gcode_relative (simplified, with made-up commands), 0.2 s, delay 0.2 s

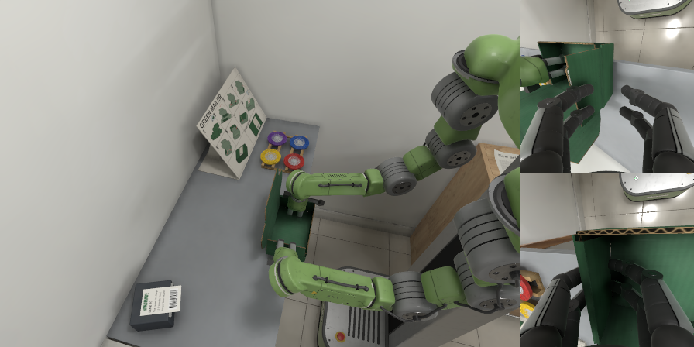R 442 -141 15, 3 -30 -95, 2 95 -30, 2, tips 19 -10 146, 18 8 143, -18 8 143, -18 -10 146. L 449 122 107, 14 -54 -83, 3 84 -54, 39, tips 18 27 147, 18 -27 146, -18 -28 147, -18 28 147. Base. Camera 401 540 1016, 17 -62 -77, -97 -25 -1

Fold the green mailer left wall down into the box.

T1 G91 G1 X0.0 Y0.0 Z0.0 A0.0 B0.0 C0.0 S0.0
T2 G91 G1 X4.8 Y-15.6 Z-4.0 A3.8 B-5.4 C2.9 S39.3
